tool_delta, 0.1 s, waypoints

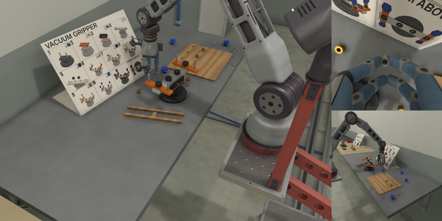R -64 693 1093, 0 100 0, 22 0 97, 8, tips 19 -15 146, 18 10 146, -18 6 145, -18 -6 145. Base. Camera 750, 0 65 76, 100 0 0

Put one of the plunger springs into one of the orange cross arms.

R500500493501500500492t500510497i500487494m500489494r500511494 B500500500
